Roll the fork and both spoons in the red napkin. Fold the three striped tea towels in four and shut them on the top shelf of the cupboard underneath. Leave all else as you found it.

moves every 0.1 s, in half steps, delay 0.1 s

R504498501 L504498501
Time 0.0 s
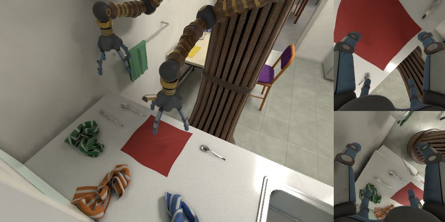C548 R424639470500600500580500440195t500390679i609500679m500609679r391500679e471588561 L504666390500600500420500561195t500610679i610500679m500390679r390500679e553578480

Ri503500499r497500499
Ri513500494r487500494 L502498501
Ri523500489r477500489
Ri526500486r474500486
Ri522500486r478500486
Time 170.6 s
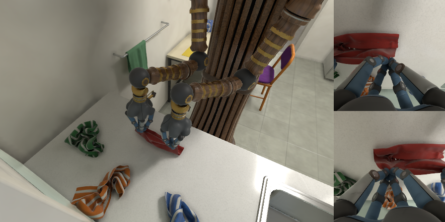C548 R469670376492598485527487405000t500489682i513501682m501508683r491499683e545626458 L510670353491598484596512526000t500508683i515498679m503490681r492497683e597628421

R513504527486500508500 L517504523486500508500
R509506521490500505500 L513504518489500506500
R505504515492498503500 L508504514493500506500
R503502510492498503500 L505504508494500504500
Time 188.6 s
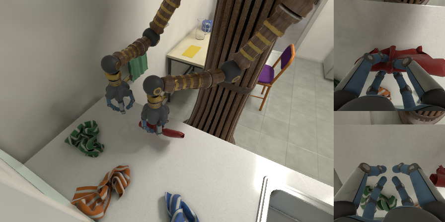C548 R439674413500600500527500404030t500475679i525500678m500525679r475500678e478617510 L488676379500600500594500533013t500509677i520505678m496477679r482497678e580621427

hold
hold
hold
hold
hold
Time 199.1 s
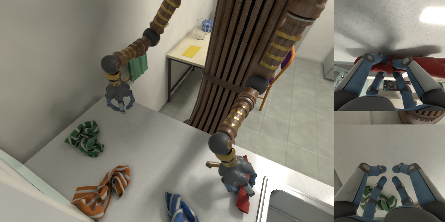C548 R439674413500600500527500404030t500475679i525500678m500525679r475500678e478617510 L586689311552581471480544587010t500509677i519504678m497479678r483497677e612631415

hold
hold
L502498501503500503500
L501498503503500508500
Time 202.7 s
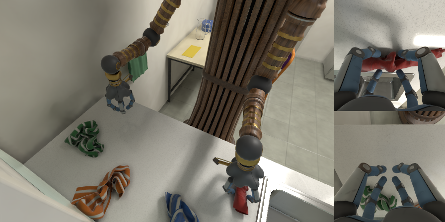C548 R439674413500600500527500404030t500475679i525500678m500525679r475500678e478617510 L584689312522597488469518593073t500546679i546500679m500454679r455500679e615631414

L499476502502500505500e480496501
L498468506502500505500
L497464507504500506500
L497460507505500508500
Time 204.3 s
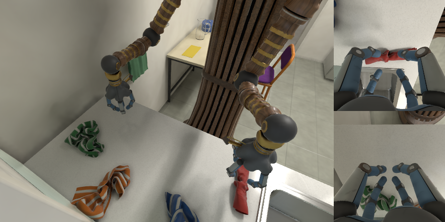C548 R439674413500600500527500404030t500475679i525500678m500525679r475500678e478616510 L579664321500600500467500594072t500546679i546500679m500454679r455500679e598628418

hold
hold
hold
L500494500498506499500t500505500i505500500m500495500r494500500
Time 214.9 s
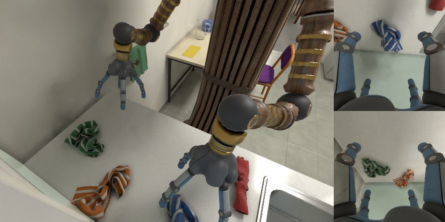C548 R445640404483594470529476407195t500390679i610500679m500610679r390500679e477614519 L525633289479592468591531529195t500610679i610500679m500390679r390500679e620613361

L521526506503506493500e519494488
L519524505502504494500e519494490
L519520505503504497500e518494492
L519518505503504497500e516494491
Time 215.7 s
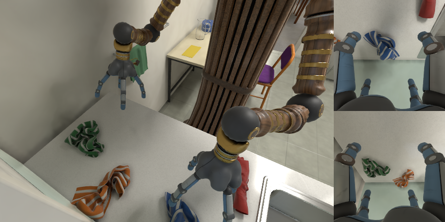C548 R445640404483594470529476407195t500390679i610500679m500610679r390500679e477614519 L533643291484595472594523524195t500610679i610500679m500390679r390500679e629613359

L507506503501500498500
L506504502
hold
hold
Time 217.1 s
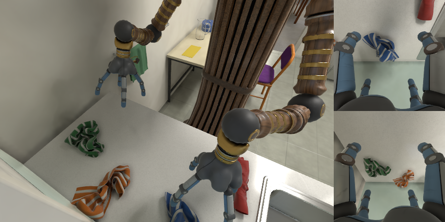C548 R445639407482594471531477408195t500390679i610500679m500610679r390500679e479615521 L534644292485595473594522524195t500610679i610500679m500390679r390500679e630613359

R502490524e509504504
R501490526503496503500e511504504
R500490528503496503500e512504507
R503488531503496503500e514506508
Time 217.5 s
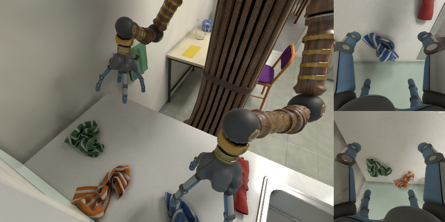C548 R444638413481594472534480408195t500390679i610500679m500610679r390500679e482616523 L534644291485595473594522524195t500610679i610500679m500390679r390500679e630612359

R502486533503496503500e517506506
R502486535505496504500e519508507
R504484536505494504500e519506507
R505484536505494504500e521508508
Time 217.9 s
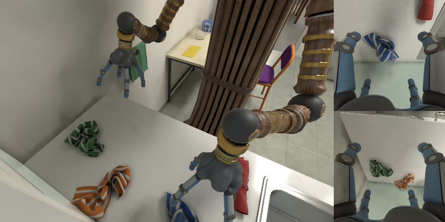C548 R444635420479594473538483409195t500390679i610500679m500610679r390500679e487618526 L534644291485595473594522524195t500610679i610500679m500390679r390500679e630612359

R507486539505496504500e523510507
R508486540505496504500e526510506
R511486538503496503500e526510504
R514490535504496501500e529512502
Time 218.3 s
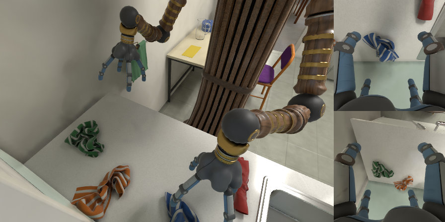C548 R446632428477594475542486410195t500390679i610500679m500610679r390500679e493620528 L534644291485595473594522524195t500610679i610500679m500390679r390500679e630612359

R518496531504496500500e531512497
R523502524503496497500e533514493
R528510515502498494500e537516488
R536518505501500492500e539518481
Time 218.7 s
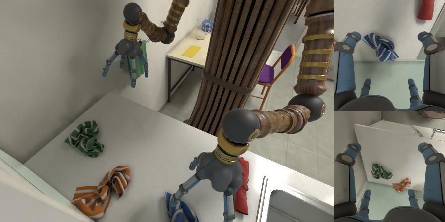C548 R450632434479595476544487411195t500390679i610500679m500610679r390500679e501622530 L534644291485595473594522524195t500610679i610500679m500390679r390500679e630612359

R543524493500500489500e542518475
R552532477498500484500e543520467
R558538460494502481500e546522458
R565540448495502479500e547522449
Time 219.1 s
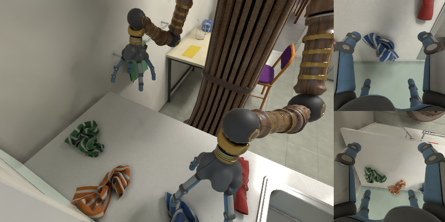C548 R460638431488596475543482411195t500390679i610500679m500610679r390500679e510626526 L534644291485595473594522524195t500610679i610500679m500390679r390500679e630612359

R571538437493502478500e545520444
R573534427491502477500e544518442
R572526423491502477500e539518436
R569518419491502479500e536514433
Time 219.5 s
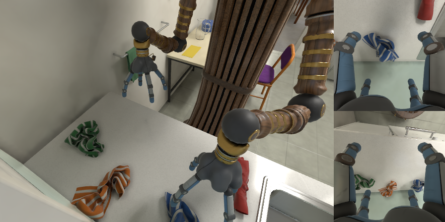C548 R473646418501595470538472412195t500390679i610500679m500610679r390500679e520630516 L534644291485595473594522524195t500610679i610500679m500390679r390500679e630612359

R566510416490502481500e533510431
R565502414491500484500e526508431
R561494412491500484500e520504431
R556488410490500486500e514502428
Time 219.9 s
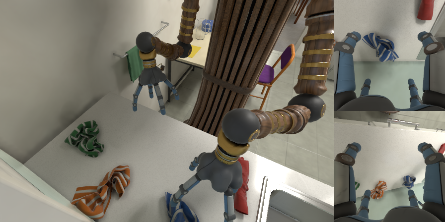C548 R490648396515592464532461414195t500390679i610500679m500610679r390500679e527632503 L534644291485595473594522524195t500610679i610500679m500390679r390500679e630612359

R551482410490500488500e509500431
R547478411489498489500
R541472415491498490500
R538468418492500493500e491492433
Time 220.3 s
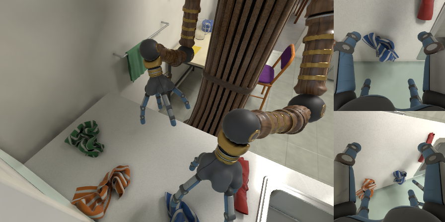C548 R500645379523588459528453416195t500390679i610500679m500610679r390500679e529632488 L534644291485595473594522524195t500610679i610500679m500390679r390500679e630612359

R533466420491500495500e486490437
R528462416491500496500e478488434
R521462422494498498500e473484436
R515464433494498500500e470482444
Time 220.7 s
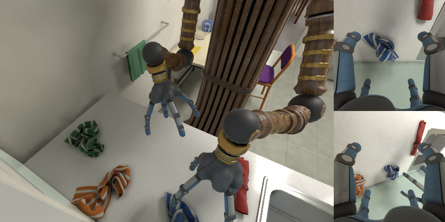C548 R509637358527585454526448419195t500390679i610500679m500610679r390500679e527630474 L534644291485595473594522524195t500610679i610500679m500390679r390500679e630613359

R509466437e468482449
R504470444497500503500e465482452
R500472449497500503500e460482455
R496474454498500506500e457480460
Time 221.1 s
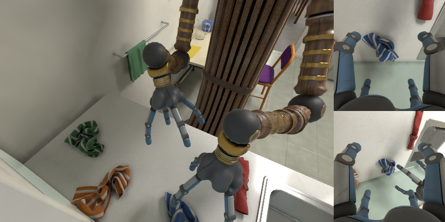C548 R511630344527584453528447420195t500390679i610500679m500610679r390500679e520626463 L534644291485595473594522524195t500610679i610500679m500390679r390500679e630612359

R490478458500502506500e456478464
R486482465500502506500e454476470
R482488469501502509500e451478473
R478492474501502509500e449478476
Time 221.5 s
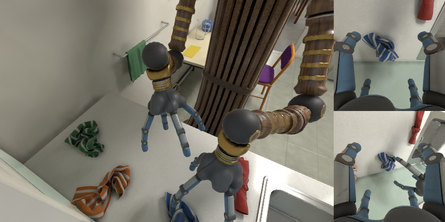C548 R508627334522585453530448420195t500390679i610500679m500610679r390500679e510622455 L534644291485595473594522524195t500610679i610500679m500390679r390500679e630612359

R474496477503502510500e450476479
R470498482503502510500e451474481
R468504488505504510500e450476485
R464508493505504510500e450476490
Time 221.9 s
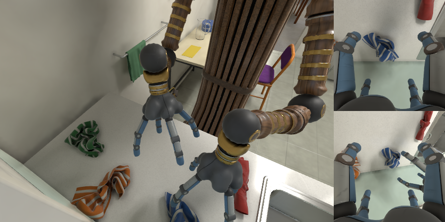C548 R502627329514588455532453418195t500390679i610500679m500610679r390500679e500617451 L534644291485595473594522524195t500610679i610500679m500390679r390500679e630612359

R462510494505504510500e452476492
R460512498507504509500e453474495
R460516504507504509500e454476497
R457516507507504509500e457478501
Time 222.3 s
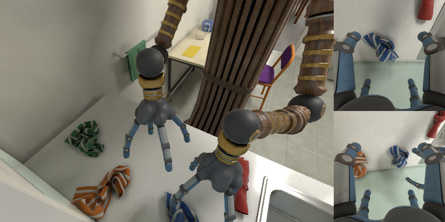C548 R493630327506591459533460415195t500390679i610500679m500610679r390500679e490612449 L534644291485595473594522524195t500610679i610500679m500390679r390500679e630613359

R457518507507506509500e459478501
R458518510507506509500e461478502
R459518512505504508500e464480505
R460518515505504508500e466482506
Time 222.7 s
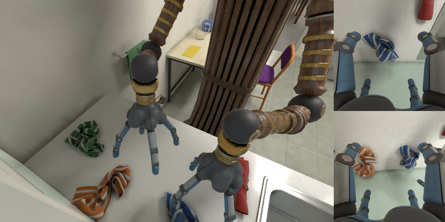C548 R484634328498593464532466411195t500390679i610500679m500610679r390500679e481608450 L534644291485595473594522524195t500610679i610500679m500390679r390500679e630613359

R460518515507506509500e469482503
R464516516505504508500e471482502
R466514515506504507500e473482505
R468516516505504504500e478484502
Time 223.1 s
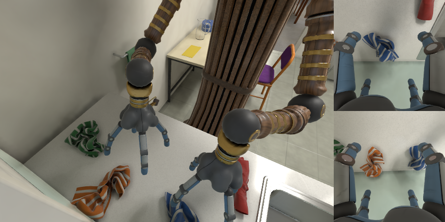C548 R476638331491594468531472409195t500390679i610500679m500610679r390500679e475605452 L534644291485595473594522524195t500610679i610500679m500390679r390500679e630613359

R473512515505504504500e480486501
R475510514504504506500e482488502
R481510512e485490501
R484506509503502503500e489490500
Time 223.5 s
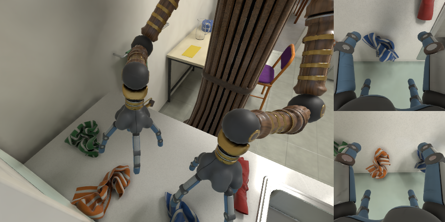C548 R469642334486595472529477407195t500390679i610500679m500610679r390500679e471603454 L534644291485595473594522524195t500610679i610500679m500390679r390500679e630613359

R488504508e493492497
R493502506e494494498
hold
hold
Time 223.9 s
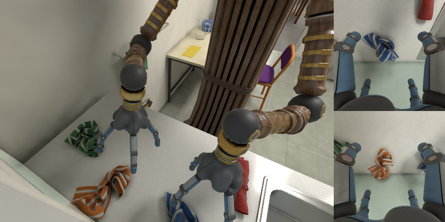C548 R467643335485595473529478407195t500390679i610500679m500610679r390500679e469602455 L534644291485595473594522524195t500610679i610500679m500390679r390500679e630613359

hold
hold
R500498504
R500498506
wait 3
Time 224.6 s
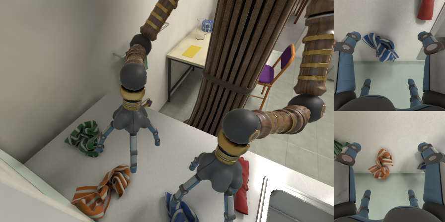C548 R466643335485595473529478407195t500390679i610500679m500610679r390500679e469602455 L534644291485595473594522524195t500610679i610500679m500390679r390500679e630613359

R503504499t500506500i494500500m500494500r506500500 L498506506t500494500i494500500m500506500r506500500
R508512497502500501500t500511500i488500500m500489500r512500500 L495514509t500489500i489500500m500511500r512500500
R512518492t500511500i488500500m500489500r512500500 L489522511497500501500t500489500i488500500m500512500r512500500
R513522488501500498500t500509500i489500500m500489500r512500500 L486528514t500491500i489500500m500511500r511500500
R516524487501500498500t500506500i489500500m500489500r512500500 L487532517497502503500t500494500i489500500m500511500r511500500
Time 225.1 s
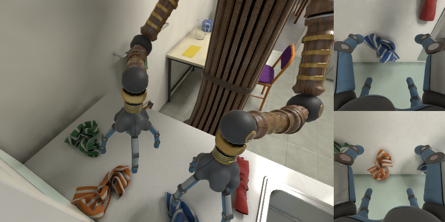C548 R468645334485595474529479407180t500400679i599500679m500600679r401500679e470602454 L532647292485595472594522524180t500600679i599500679m500400679r401500679e630614361

R516524487503500499500t500505500i488500500m500489500r512500500 L487532517t500495500i489500500m500511500r512500500
R516524487t500505500i489500500m500489500r512500500 L485530516495500502500t500494500i489500500m500511500r511500500
R516524487t500507500i488500500m500489500r512500500 L485530516t500493500i488500500m500511500r512500500
R516526487501500498500t500508500i488500500m500489500r512500500 L485532516497500501500t500492500i488500500m500511500r512500500
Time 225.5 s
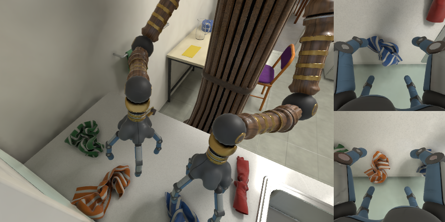C548 R471651330486596476528480406160t500408680i586500679m500587679r415500679e472602450 L529655295483594470594524523159t500592679i587500679m500413679r414500679e629617365

R515524489t500508500i488500500m500489500r512500500 L486530514497500501500t500492500i488500500m500511500r512500500
R515520489503500499500t500509500i488500500m500489500r512500500 L488528515497500501500t500491500i488500500m500511500r512500500e497504507
R512518492t500509500i488500500m500489500r512500500 L491522514497500503500t500491500i488500500m500512500r512500500e499504504
R508512495t500510500i488500500m500488500r512500500 L495514509t500491500i488500500m500512500r512500500e499502504
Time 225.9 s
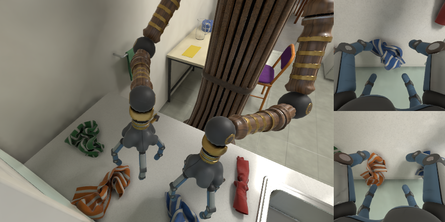C548 R474657327487597477528482406137t500418680i572500679m500574679r429500679e474601447 L526662298482593469594525523136t500582679i573500679m500426679r428500679e628619369

R505508498t500509500i488500500m500488500r512500500 L495510507t500491500i488500500m500512500r512500500
Rt500509500i488500500m500488500r512500500 Lt500491500i488500500m500512500r512500500
Rt500511500i488500500m500487500r512500500 L500500504t500489500i488500500m500512500r512500500
Rt500512500i490500500m500487500r505500500 Lt500488500i488500500m500513500r512500500
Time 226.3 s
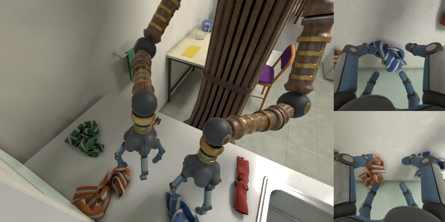C548 R476659326487597478528482406112t500429680i558500679m500560679r443500679e475601445 L525664299482593468594526523111t500571679i559500679m500440679r442500679e628619370

Rt500513500i495500500m500494500r505500500 Lt500488500i488500500m500513500r512500500
Rt500513500i496500500m500495500r503500500 Lt500487500i494500500m500511500r505500500
Rt500502499m500497499 Lt500487500i494500500m500506500r506500500
Rt500508497i486500496m500486496r514500496 Lt500487500m500504500
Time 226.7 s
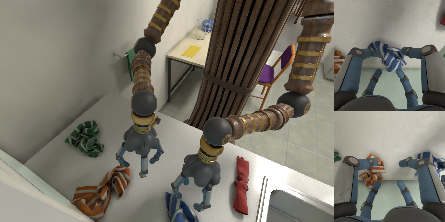C548 R475659326487597477528482406086t500445680i549500679m500550679r450500679e475601445 L525664299482593468594526523082t500556679i545500679m500455679r455500679e628619370

Rt500504500i499500500m500499500r501500500 Lt500496498i493500498m500507498r507500498
Rt500508499i492500498m500492498r508500498 Lt500488495i480500492m500519492r520500492
Rt500516495i482500493m500482493r518500493 Lt500497499i497500499m500502499r503500499
Rt500501500i505500501m500504501r496500501 Lt500489497i489500496m500510496r511500496
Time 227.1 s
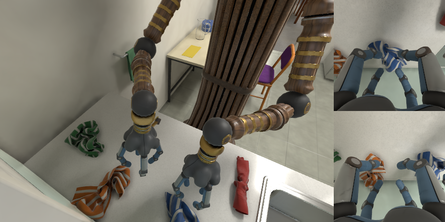C548 R475659326487597477528482406073t500451678i542500678m500543678r457500678e475601445 L525664299482593468594526523065t500545678i540500678m500461678r460500678e628619370

L499496504t500504503i511500504m500489504r489500504
Lt500502502
hold
hold
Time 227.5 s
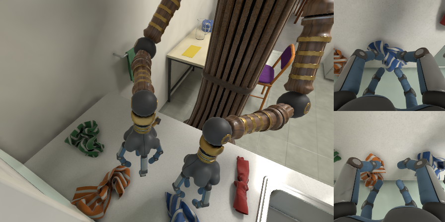C548 R475659326487597477528482406070t500454678i544500678m500543678r456500678e475601445 L525664299482593468594526523054t500539677i535500676m500466676r466500676e628619370

hold
R512502496t500505500i495500500m500494500r505500500 L516494502501500503500t500506500i506500500m500494500r494500500
R521506491t500510500i489500500m500489500r511500500 L533490504503500508500t500508500i508500500m500492500r492500500
R529510485t500511500i489500500 L546486503506500511500
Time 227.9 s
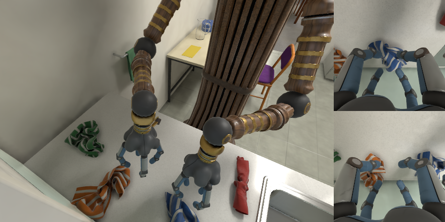C548 R476659325487597477528482406073t500453678i547500679m500546679r454500679e475601445 L526664299481593468594527523065t500542679i543500679m500458679r458500679e629620371

R532510482t500506498i489500497m500489497r511500497 L551482502508500514500
R535512481t500500501i499500500m500498500r501500500 L553482501507500515500m500498500
R535514481t500503499i495500498m500495498r505500498 L555482502509500516500
R538514480t500513496i482500493m500482493r517500493e513488471 L557482502510500514500
